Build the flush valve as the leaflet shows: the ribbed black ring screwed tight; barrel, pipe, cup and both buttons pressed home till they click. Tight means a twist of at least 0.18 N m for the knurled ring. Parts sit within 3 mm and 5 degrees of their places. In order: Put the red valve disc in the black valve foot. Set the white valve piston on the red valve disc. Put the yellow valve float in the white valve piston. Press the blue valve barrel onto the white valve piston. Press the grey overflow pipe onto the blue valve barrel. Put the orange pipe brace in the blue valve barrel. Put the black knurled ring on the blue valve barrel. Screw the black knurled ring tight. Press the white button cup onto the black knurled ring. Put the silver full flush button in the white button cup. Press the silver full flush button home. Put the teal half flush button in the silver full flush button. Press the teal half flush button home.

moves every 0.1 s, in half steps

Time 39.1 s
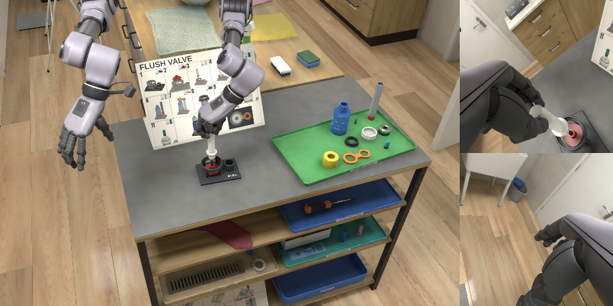C544 R417693450500600500449500414096t515488623i526605624m505606625r484606622l460602603e407640551 L486725506497600499596503529014t515467624i522437625m505439624r488457555l472460551e504666589

hold
hold
L500506500
L501514497503500501500
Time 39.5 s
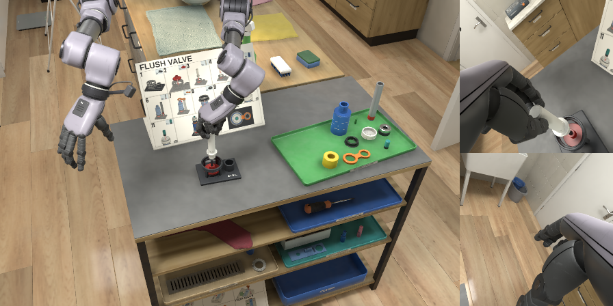C544 R417692449500600500449500414096t515488623i526605624m505606625r484606622l460602603e407640551 L486725506497600499596503529014t515467624i522437625m505438625r488457555l472460551e504666589

L501518497
L501520497
L500526500
L500528500t502487496i499509497
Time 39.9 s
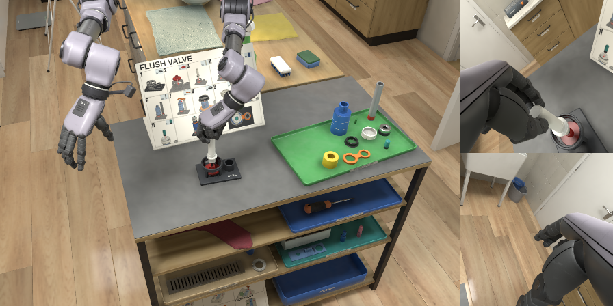C544 R416692450500600500449500414096t515488623i526605624m505606625r484606622l460602603e407640551 L486730506497600500596503529014t515467624i522437625m505438625r488457555l472460551e504665587

L500524500t501494498i500504499m500502499
L500518500t500499500i500501500m500500501
L500510500t500499500i500501500m500501500
Lt500499500i500501500m500501500
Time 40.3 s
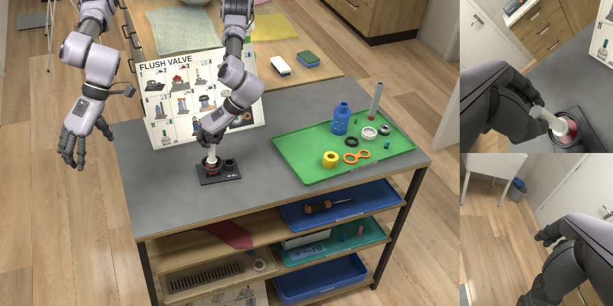C544 R417692449500600500449500414096t515488623i526605624m505606625r484606622l460602603e407640551 L486734505497600500596503529016t515469624i522436626m505438625r488457555l472460551e505665586

Li500501500
hold
Lm500500499
Lt500502499i500497499m500496499
Lt500504499i501495499m500494499
Lt500505499i501494499m500494500
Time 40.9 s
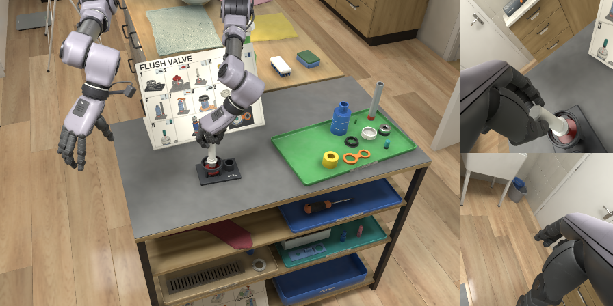C544 R417692449500600500449500414096t515488623i526605624m505606625r484606622l460602603e407640551 L487734506497600500596503529021t515470624i522434625m505435624r488457555l472460551e505665586

Lt500503500i500498500m500499500r500501503l500501502
L499486498t500504501i500498501m500497501r500502506l501502505
L499464498t500507501i500496501m500494501r500502508l501503506
L503460501t500509500i501492500m500491500r500502506l500501505
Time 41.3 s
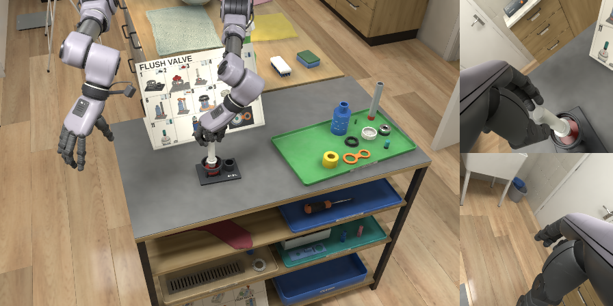C544 R417692449500600500449500414096t515488623i526605624m505606625r484606622l460602603e407640551 L486731505497600500596503529031t515476624i523430626m505430625r489459561l473462555e504665587

L508470502503498501500t500511500i501490500m500489500r500501505l500500504
L534476504502486499500t500511500i501489500m500489500
L569476506500472500500t500511500i501490500m500490500
L599484510500462500500m500494500
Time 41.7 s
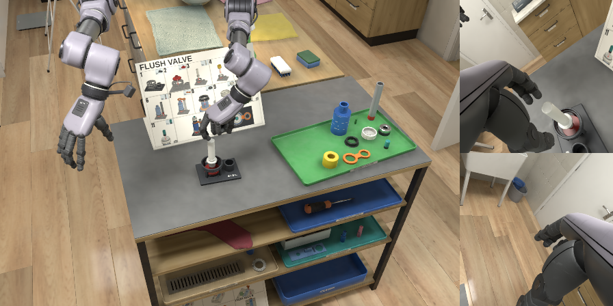C544 R416692449500600500449500414096t515488623i526605624m505606625r484606622l460602603e407640551 L494725506497600500592503540057t515489624i524417626m505417625r489460566l473462559e510667592

L615492510499458498500
L620502512499458498500
L619512513500460500500
L620520512500460500500
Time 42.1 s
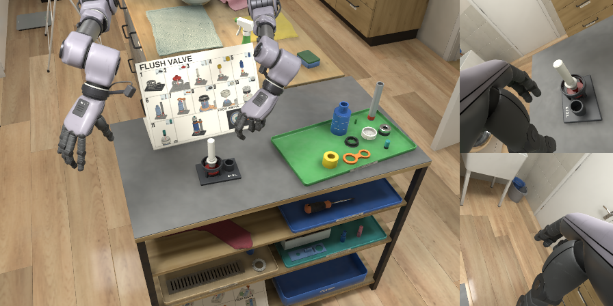C544 R417692449500600500449500414096t515488623i526605624m505606625r484606622l460602603e407640551 L520725509498600499575502566064t515493624i524414626m505414625r489460566l473462559e529667602

L619524513501460497500
L620530515501458497500
L617534514499458498500
L615538515499458498500
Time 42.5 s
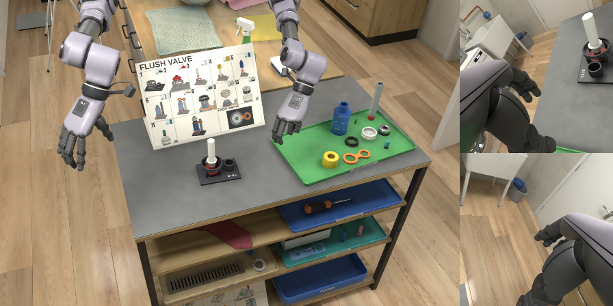C544 R417692450500600500449500414096t515488623i526605624m505606625r484606622l460602603e407640551 L546731512499600500551501586064t515493624i524414626m505414625r489460566l473462559e545663608

L615544515499456498500
L612548514501456497500
L610550513501456497500
L605556513501452497500
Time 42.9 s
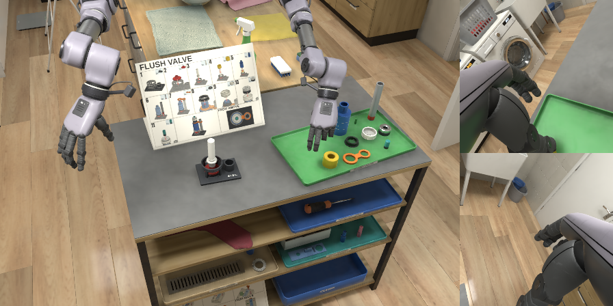C544 R416692449500600500449500414096t515488623i526605624m505606625r484606622l460602603e407640551 L570741515499600500520500598064t515493624i524414626m505414625r489460566l473462559e552659607

L594560513501452497500
L561546508501464497500
L524522503
L503508501499496498500
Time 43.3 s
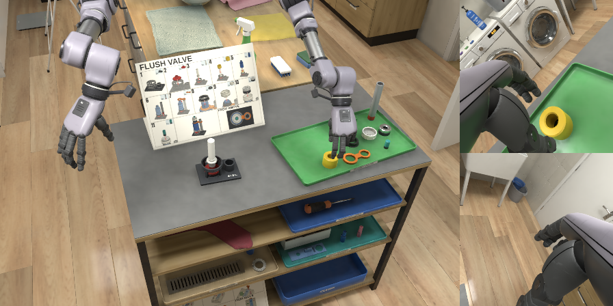C544 R417692449500600500449500414096t515488623i526605624m505606625r484606622l460602603e407640551 L585749516500600500495500600064t515493624i524414626m505414625r489460566l473462559e551658601

hold
Lt500498500
L497518499
L497546499t501493500i500502500m500503500
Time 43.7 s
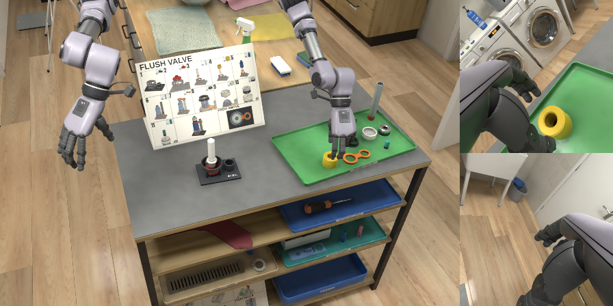C544 R417693450500600500449500414096t515488623i526605624m505606625r484606622l460602603e407640551 L584751517500600500494500600062t515492624i524414626m505414625r489460566l473462559e550659599

L497552499t500498500i500501500m500502500
L499538498502500499500t500498500m500501500
L500520500t500493500i500504500m500504500r500500499l500500499
L500508500t500499500i500501500m500502500r500500501l500500501
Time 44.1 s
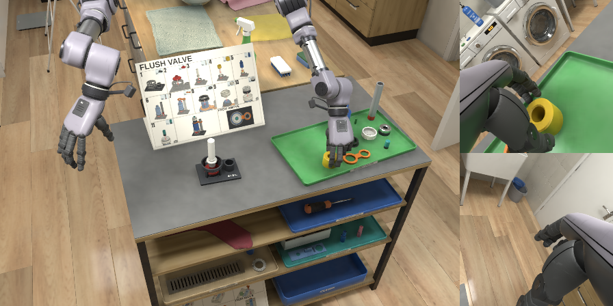C544 R417692449500600500449500414096t515488623i526605624m505606625r484606622l460602603e407640551 L584759516500600500494500600056t515487624i524416626m505416625r489460566l473462559e548657588

L501504502t500496500i500504500m500505500
Lt500498500i500505500m500505500r500500501l500500501
Lt500497500
Li500505500m500504500
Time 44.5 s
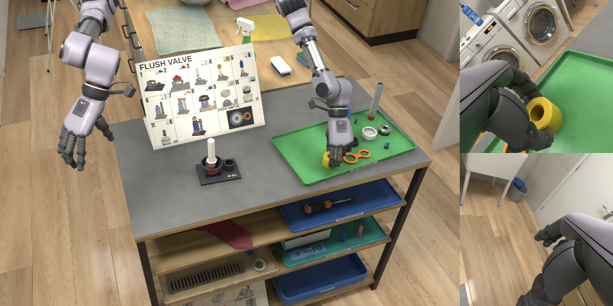C544 R417692449500600500449500414096t515488623i526605624m505606625r484606622l460602603e407640551 L584760517500600500494500600047t515483624i523421626m505422625r489460566l473462560e547657587

Lt500493499m500503499r500500499l500500499
L500490500t501485498i500506499m500507499r500500497l500500497
L499474498t502478495i499509498m500509497
L484456500500510500500t502480496m500510498r500500497
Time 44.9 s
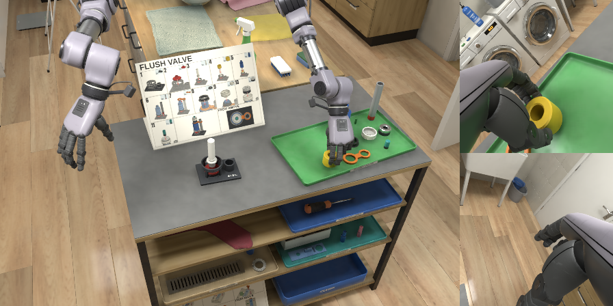C544 R417692449500600500449500414096t515488623i526605624m505606625r484606622l460602603e407640551 L584757516500600501495499600042t515480624i523423625m505423625r489460564l473462557e548658592

L461442496500522500500t501479495i499512498m500512497r500500497l500500498
L437434493500536500500r500500497l500500498
L415428489500548500500r500500497l500500498
L403430489500554500500r500500497l500500498
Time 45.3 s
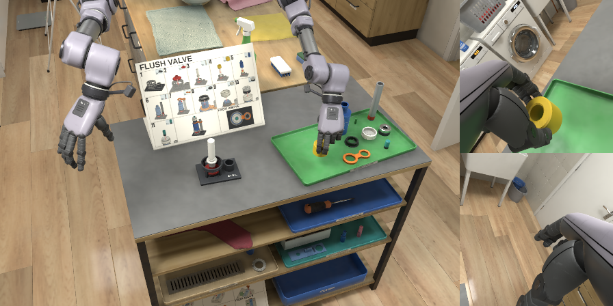C544 R417692450500600500449500414096t515488623i526605624m505606625r484606622l460602603e407640551 L572743515502600501520499598041t515480624i523424625m505424625r489460561l473462555e550660606

L396436488501554502500
L389442488501552502500t502479495r500499497l500499498
L386448487502550504500
L383454486502548504500
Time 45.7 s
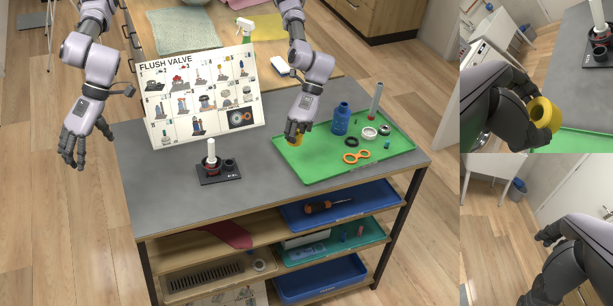C544 R416692450500600500449500414096t515488623i526605624m505606625r484606622l460602603e407640551 L549731513502600501555498584041t514480624i523424625m505424625r488459557l473461553e546662608

L380458485501548502500r500499499l500499498
L380466485501546502500
L380472485501544502500
L375476484501544502500t503479495r500498499l500499499
